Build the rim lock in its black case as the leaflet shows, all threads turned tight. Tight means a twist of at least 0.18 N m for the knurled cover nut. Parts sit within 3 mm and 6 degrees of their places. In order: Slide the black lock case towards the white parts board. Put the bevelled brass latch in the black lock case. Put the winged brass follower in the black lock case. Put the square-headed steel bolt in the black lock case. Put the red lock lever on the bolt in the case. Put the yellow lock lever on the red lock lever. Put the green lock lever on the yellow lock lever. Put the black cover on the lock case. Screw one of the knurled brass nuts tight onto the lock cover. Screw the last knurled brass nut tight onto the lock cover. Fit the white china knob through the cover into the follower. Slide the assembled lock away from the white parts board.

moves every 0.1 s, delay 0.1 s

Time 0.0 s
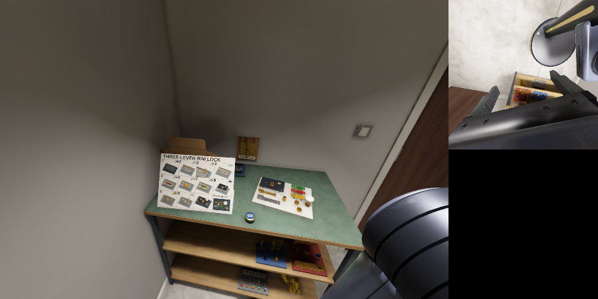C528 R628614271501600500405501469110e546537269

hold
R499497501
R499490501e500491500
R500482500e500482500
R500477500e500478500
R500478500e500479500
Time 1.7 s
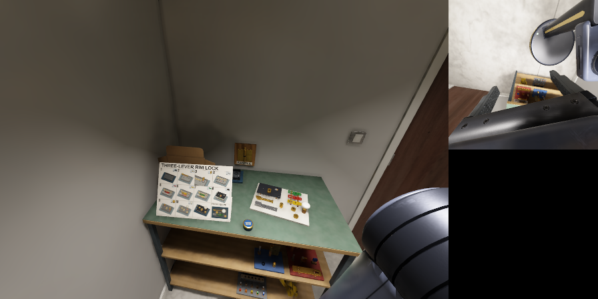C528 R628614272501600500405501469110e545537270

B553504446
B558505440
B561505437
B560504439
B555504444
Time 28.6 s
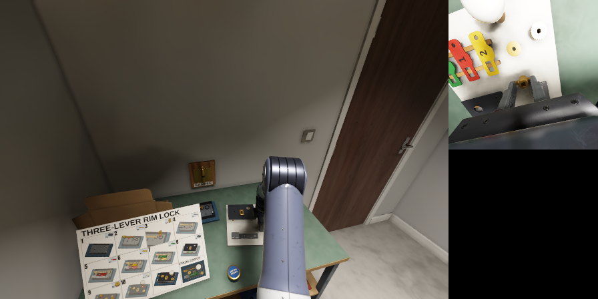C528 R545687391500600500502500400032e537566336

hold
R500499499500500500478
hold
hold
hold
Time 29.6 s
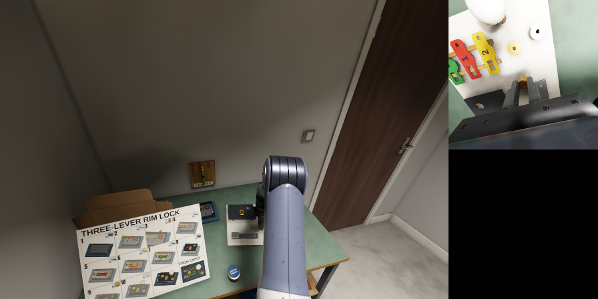C528 R545684391500600500502500400019e536564334

R465481517500497500500
R454491522500496500500
R450498523500495500500
R450500524501495500500
R450500524501495501500
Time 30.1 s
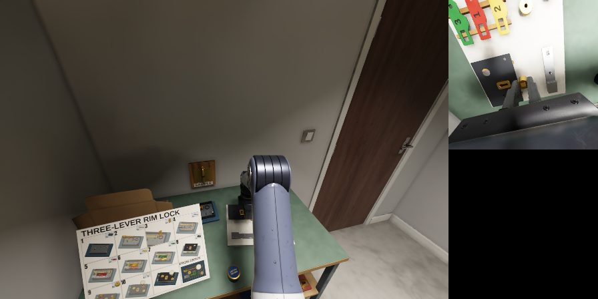C528 R525676401501600500509500400019e526565336

R450499523500495501500
R450499523500495500500
R450500523501496500500
R450500524501496501500
R451500524501495501500
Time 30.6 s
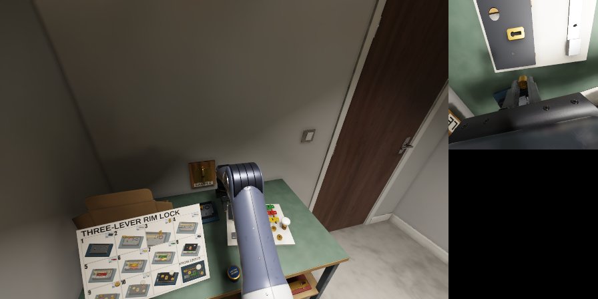C528 R497676415501600500518500402019e511576343

R455500521500495500500
R460502518500496500500
R476506511
R490509505501499501500
R498506501
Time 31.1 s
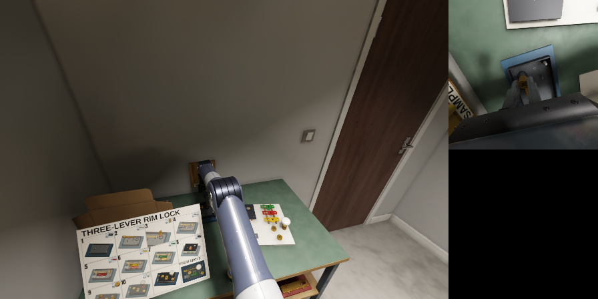C528 R475678425501600500525500403019e500593348

hold
hold
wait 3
R502499499
hold
hold
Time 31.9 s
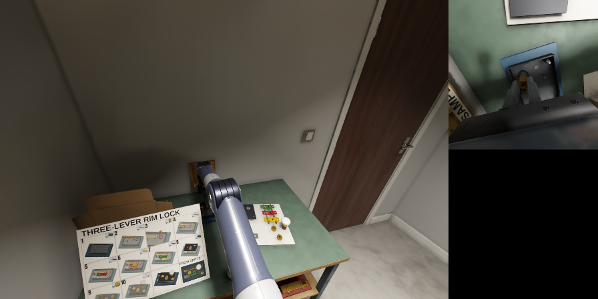C528 R474680426500600501525501403019e500595349

hold
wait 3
R500504499
R500508499
R501510499
R501508499
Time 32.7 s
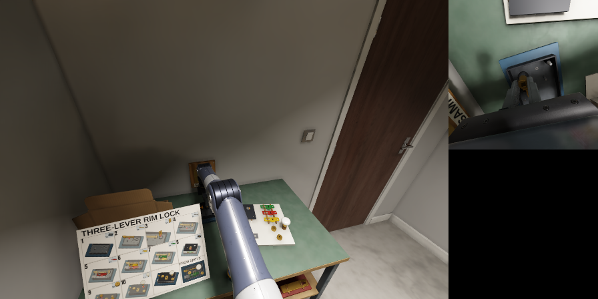C528 R474682426500600501525501403019e500596349

R501507499
R500505499
R501503499
hold
hold
hold
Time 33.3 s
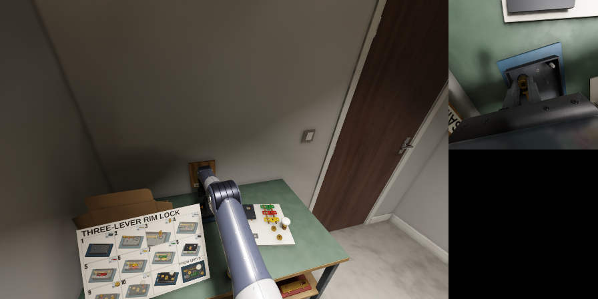C528 R474685426500600501525501403019e500597350

hold
R500500499500500500510
R500500499500500500506
hold
R501499500
R501495500
R501488499
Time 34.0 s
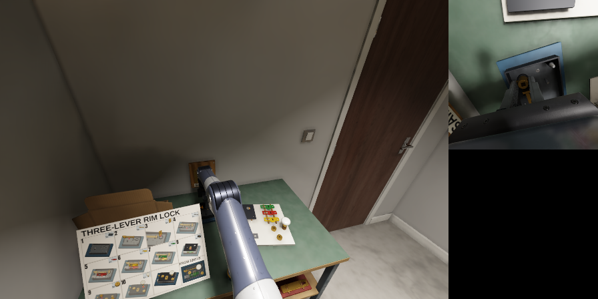C528 R474686426500600501525501403025e499598350

R506481494
R515478485500502500500
R524482475500504500500
R531490467500505500500
R536496463500506500500
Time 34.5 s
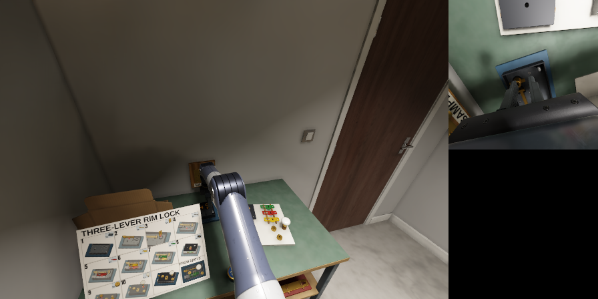C528 R480677420500600501522501403025e503585345

R537499462499506500500
R536499461499506500500
R536499462499506500500
R536499462499505499500
R536499462500505499500
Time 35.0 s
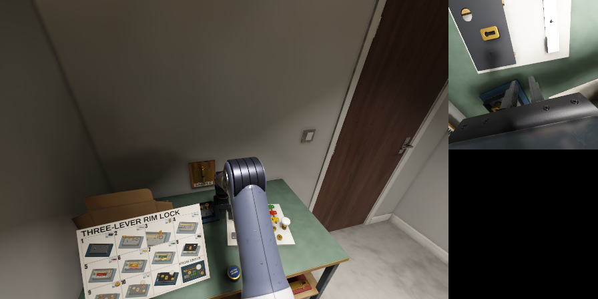C528 R500677399500600501511501401025e513565335

R534501464500505500500
R530505468499505500500
R520509478499504500500
R509511491
R502510498
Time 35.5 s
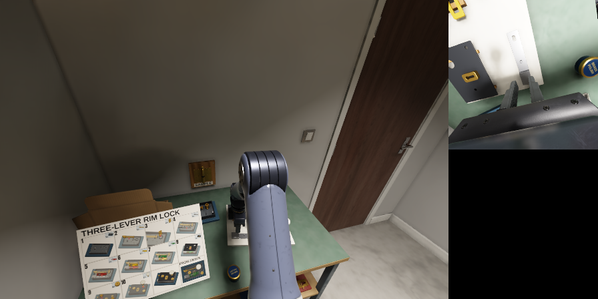C528 R516679382500600500502500400025e521557327

R500505500
hold
hold
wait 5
R500500499500500500513
hold
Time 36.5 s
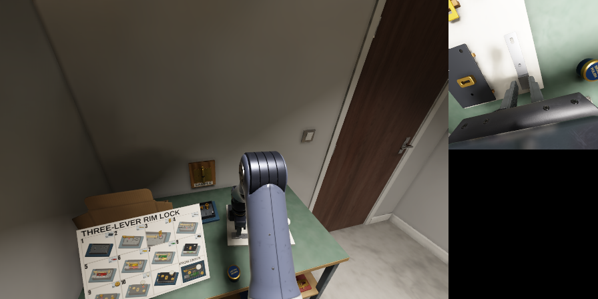C528 R516682382500600500502500400025e521558329

hold
hold
hold
hold
R500507499
R500514499
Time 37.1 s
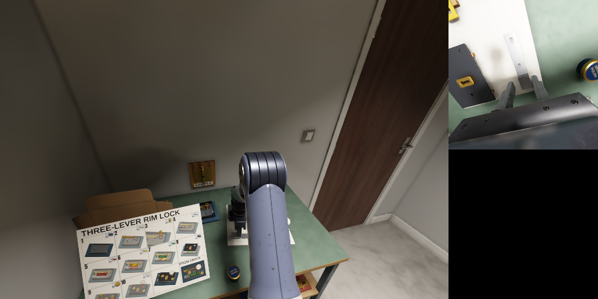C528 R516682382500600500502500400038e521558329

R500516499
R501513499
R501508499
hold
hold
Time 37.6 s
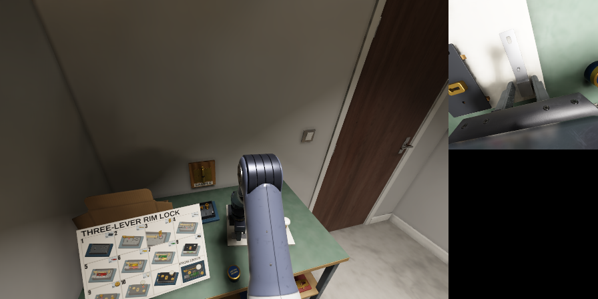C528 R516689382500600500502500400038e521562333

hold
R500499499500500500477
hold
hold
hold
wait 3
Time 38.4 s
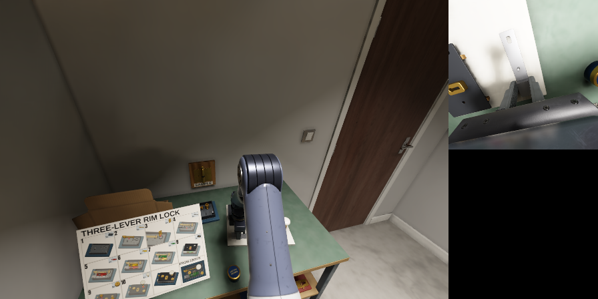C528 R516689382500600500502500400026e521562333

hold
R500496500
R500489500
R491483504501498500500
R476479510501496500500
R463480516500495500500
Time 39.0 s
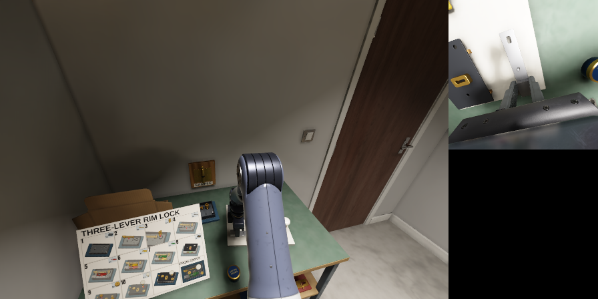C528 R513684383500600500504500400026e520560331

R455483521500495500500
R451487522500494500500
R450489522500494500500
R451491521500494501500
R450492521501494501500
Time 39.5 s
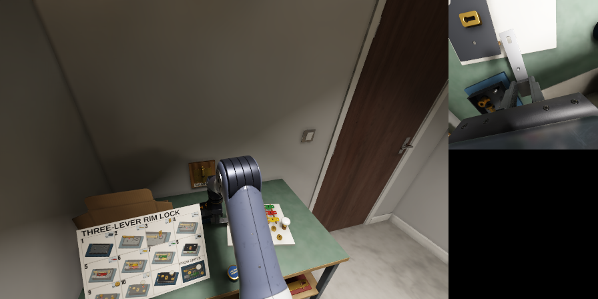C528 R488676395500600500514500401026e508564332

R449495520501495500500
R449497519500495500500
R452500518500496501500
R457503516501496501500
R469507511
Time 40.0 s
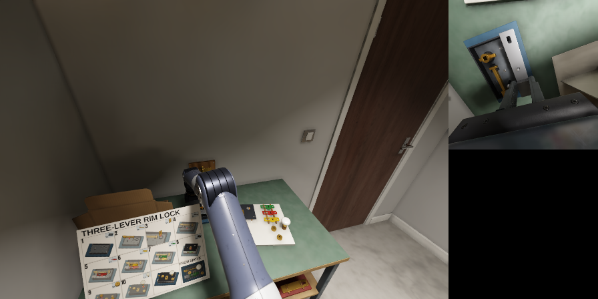C528 R460675405500600500524500403026e494577337

R485512505
R498510501
R502504500
hold
hold
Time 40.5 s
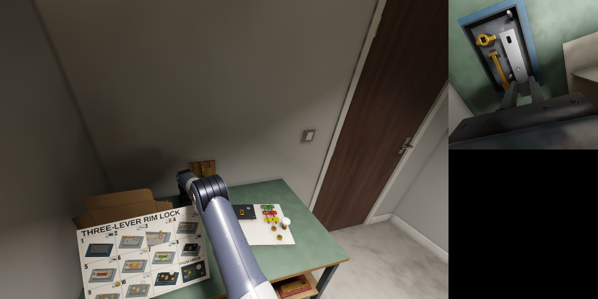C528 R454680408500600501525501403026e489585340

hold
hold
hold
hold
R502498499
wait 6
R500502499
R500506499
R500507499
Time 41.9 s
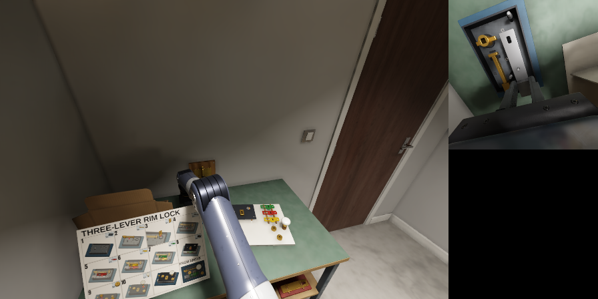C528 R454680408500600501525501403026e489585340

R501506499
R501507499
R501511499
R501514499
R500515499
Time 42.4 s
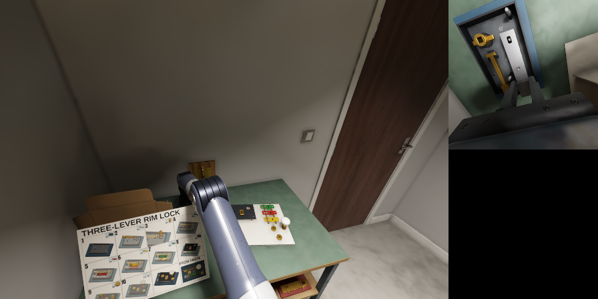C528 R454683408499600501525502403027e489586341

R500514499
hold
hold
R501511499499499499500
hold
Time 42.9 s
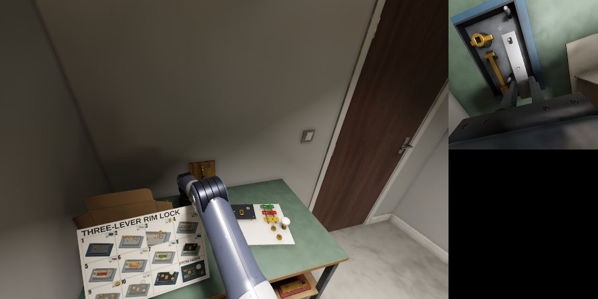C528 R453684409499600502525502403026e488587342

hold
R501506499
R501501499
R501496499
R501490499
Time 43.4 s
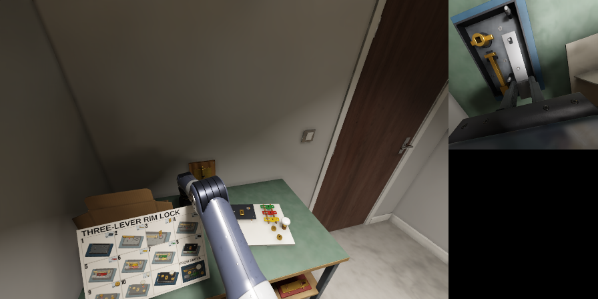C528 R454684408500600501525501403026e489587341

R501487499501500497500
R501489499502499493500
R501493500502499492500
R501497499502500493500
R501499499501500495500
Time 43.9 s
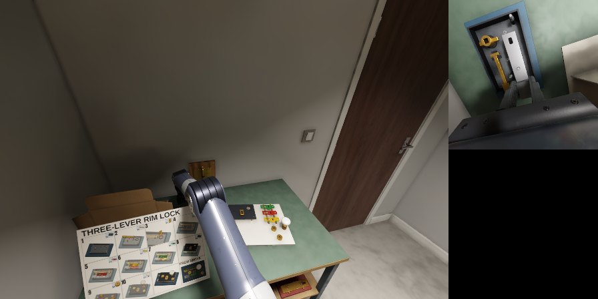C528 R454679408509600503526500404026e487586339

hold
hold
hold
hold
hold
R501499499
hold
R501499499
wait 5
R501502499
R502506499
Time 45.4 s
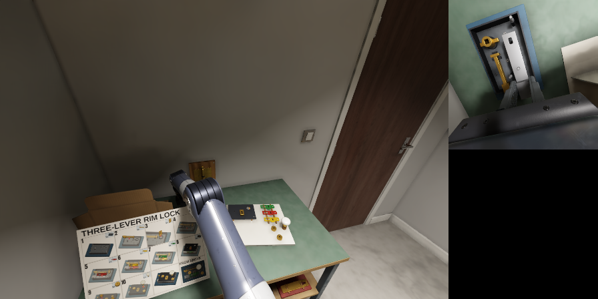C528 R454680408512599503526500404026e485587339

R502507499
R501506499
R501507499
R501508499
R501507500
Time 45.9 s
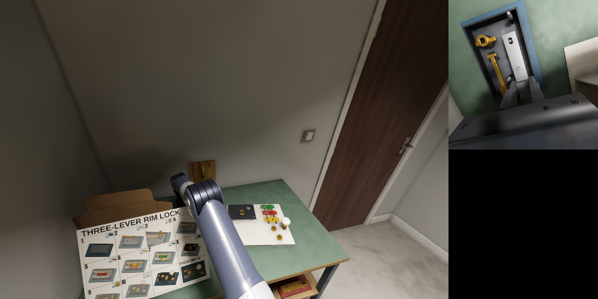C528 R454684407512599503526500404026e485589340

R501506499
R501503499
hold
hold
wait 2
R501500499500499501510
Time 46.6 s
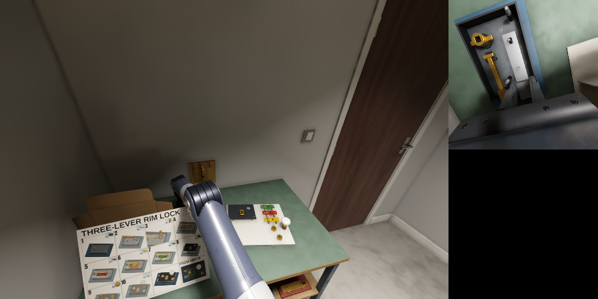C528 R454687408513599503526500403026e485591340

hold
R501494499500500500500
R502486496
R504473497
R508462497499500500493
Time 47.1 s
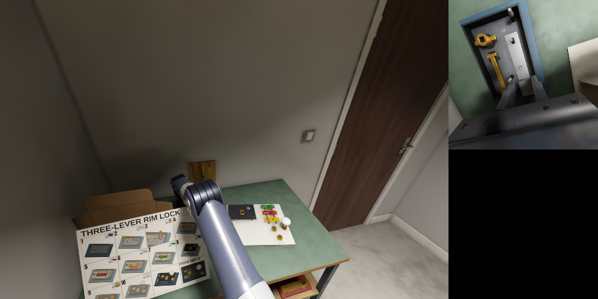C528 R454684408512599505527501404035e485589340

R521466500499501501500
R540483503499503502500
R552494504499504502500
R556498503500503502500
R556499503500503502500
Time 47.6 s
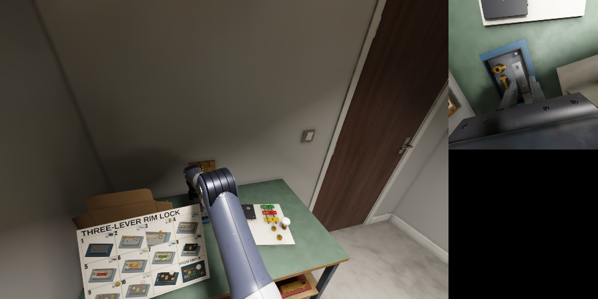C528 R472673409510599503523500403028e495578338

R555499503500503501500
R555499504500504501500
R555499503500504502500
R555499503500503502500
R555499503500503501500
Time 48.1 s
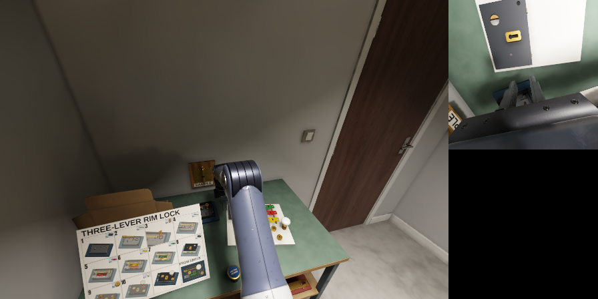C528 R503673411506600502516501401028e511571339

R555499503500504501500
R556499503499504502500
R555499503499503502500
R555500503500503501500
R555499503500503501500
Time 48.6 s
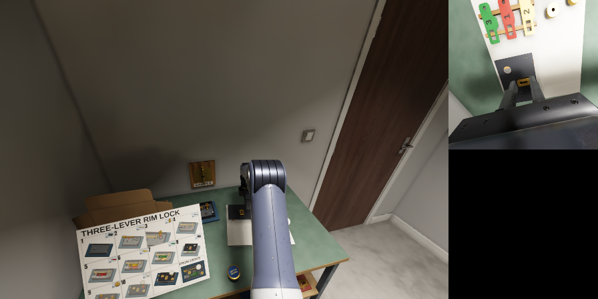C528 R533673413503600501510500401028e527571341

R556499503500504502500
R554500503500504502500
R553501503500503501500
R547507502500503501500
R534518502
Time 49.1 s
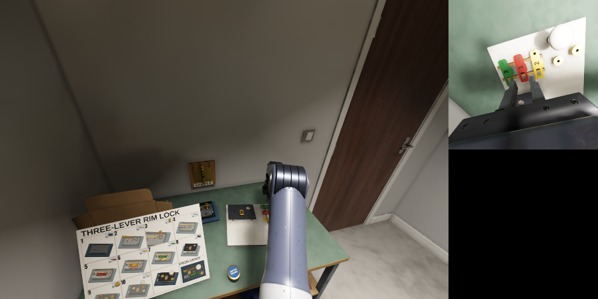C528 R563673416500600500503500400028e543576342

R520523500500501500500
R507520500
R501512499
R499505499
hold
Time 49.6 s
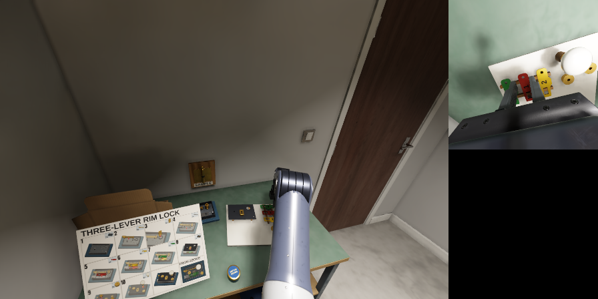C528 R570683416500600500502500400028e550584345

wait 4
R499498499
hold
R499499499
hold
hold
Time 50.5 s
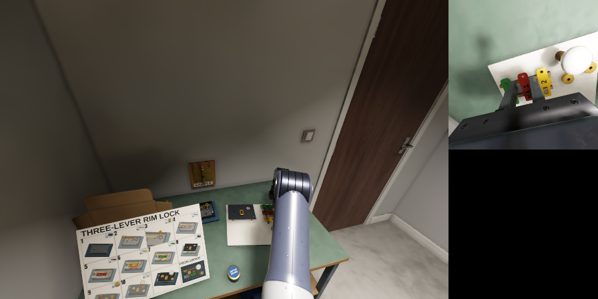C528 R570683416500600500502500400028e549584345

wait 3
R500505499500500500503
R500511499
R500513499
R500511499
R500506499
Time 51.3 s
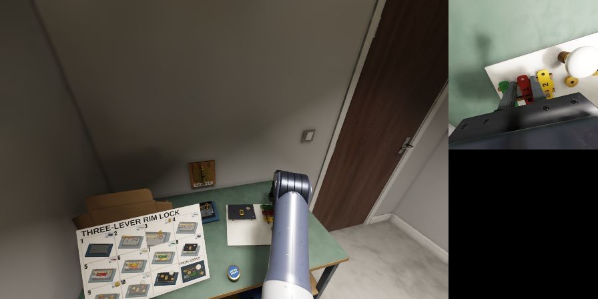C528 R570687416500600500502500400031e550586346

hold
hold
R500499499500500500481
hold
hold
hold
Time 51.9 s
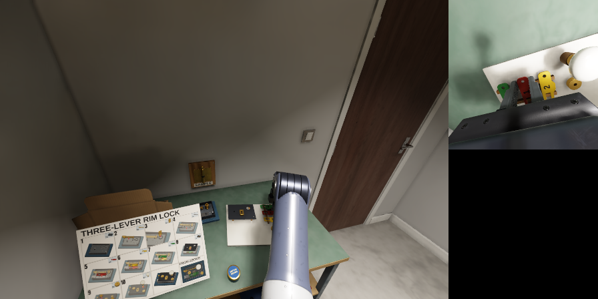C528 R570689416500600500502500400024e550587347

R500496499
R500490499
R494481499
R483474498500499500500
R470476498500498500500
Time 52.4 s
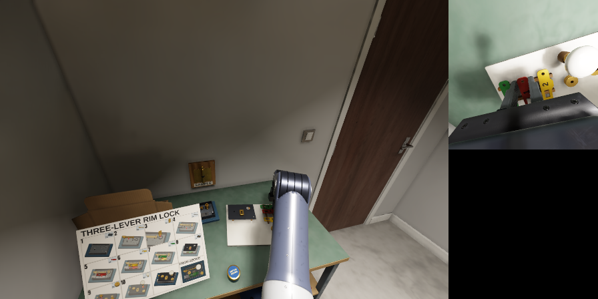C528 R569685416500600500502500400024e549585346

R458486498500497500500
R449494498500496500500
R446498497500496500500
R447499497500497500500
R448499497500497500500
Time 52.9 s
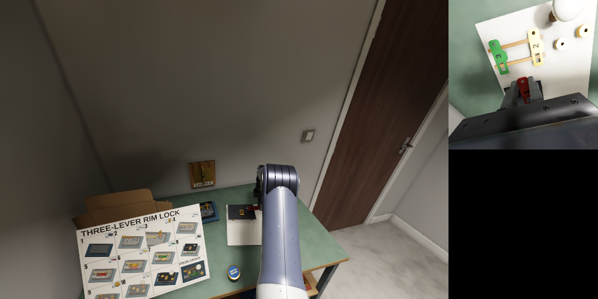C528 R546678415500600500508500400024e536576344

R447499497500496501500
R447499497500496501500
R448499497500496500500
R448499497500496500500
R448499497500496501500
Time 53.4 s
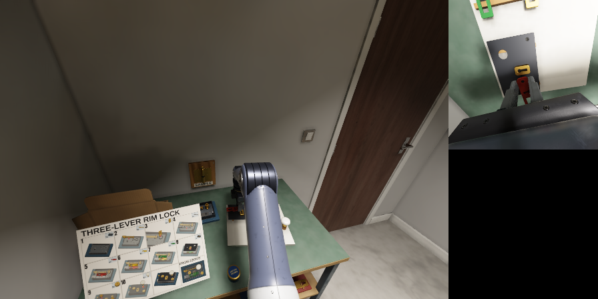C528 R516678414500600500515500401024e521575343

R448499497500496501500
R449499497501497500500
R448499498501497500500
R451500498500496501500
R455501498500497501500
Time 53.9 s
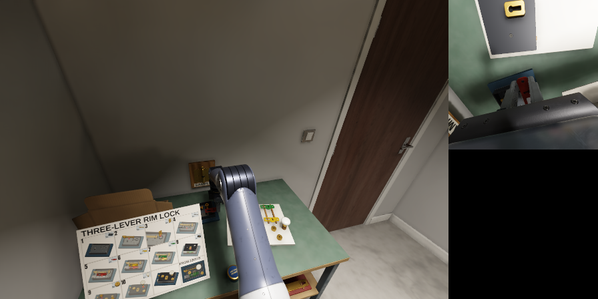C528 R488678413500600501521500402024e507578342

R467504498500498501500
R484509498
R496509499
hold
hold
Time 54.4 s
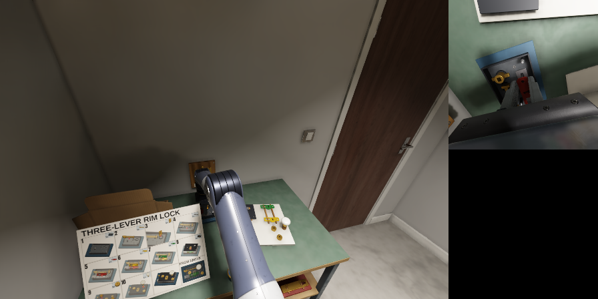C528 R473682413499600500525500403024e499583343

hold
hold
hold
R502499500
hold
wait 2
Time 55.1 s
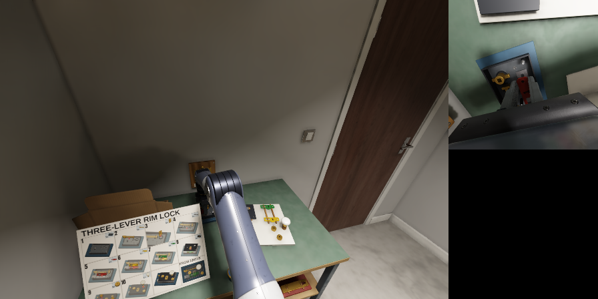C528 R473682413499600500525500403024e499583343

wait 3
R501503499500499500500
R501507499
R501509500
R501508500
R501508499
R501508499
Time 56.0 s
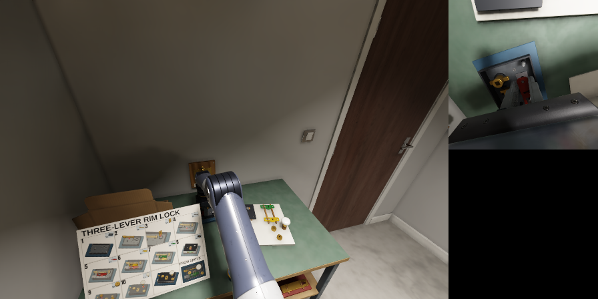C528 R474686413499600500526500403024e499585344

R501505499
hold
hold
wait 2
R500499499500500500510
R500499499500500500503
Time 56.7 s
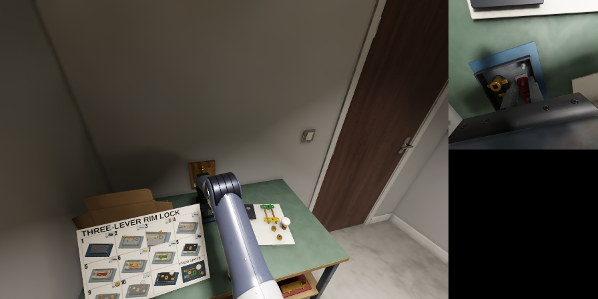C528 R474688413499600500526500403024e499586345

R501495499
R501487498
R506478499
R515471499500501500500
R529475498500502500500
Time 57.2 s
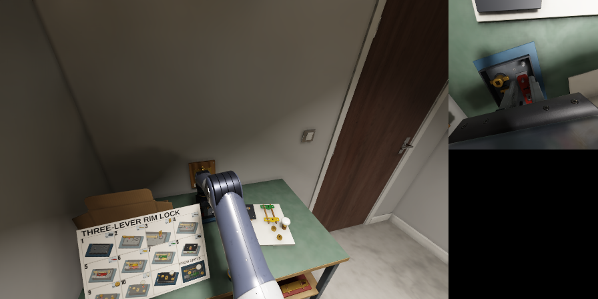C528 R474683413499600500526500403027e500583343

R543486496500503500500
R552496495500504500500
R555499495500504500500
R555499495500504500500
R556499495500504499500
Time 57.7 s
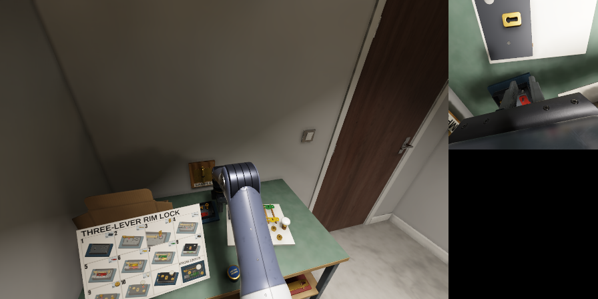C528 R497676411499600500520501402027e512573341

R554499495500503499500
R554499495500503500500
R554499495500504500500
R555499495500504499500
R554500495500504499500
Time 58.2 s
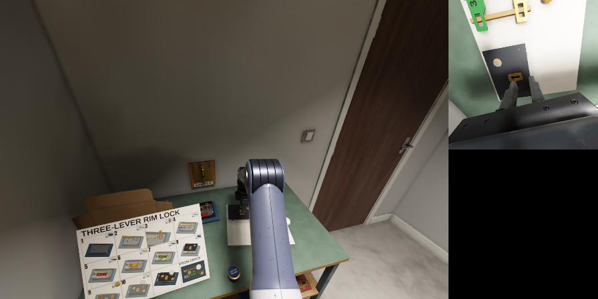C528 R527676409499600500513501401027e527570340

R554499495500504500500
R554499495500504500500
R554500495500504500500
R549503495500504499500
R543507496500503499500
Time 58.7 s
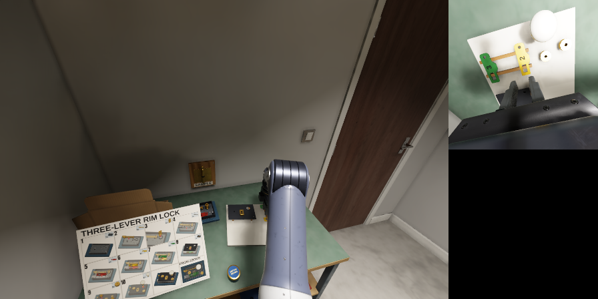C528 R557677407500600500505500400027e542571339

R529511496500502500500
R513514498
R503512499
hold
hold
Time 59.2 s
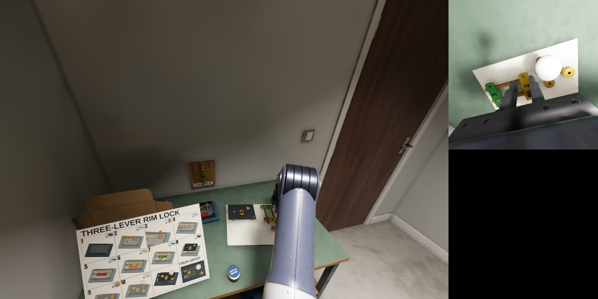C528 R570683405500600500502500400027e550575340

hold
hold
R499499499
R498499499
hold
hold
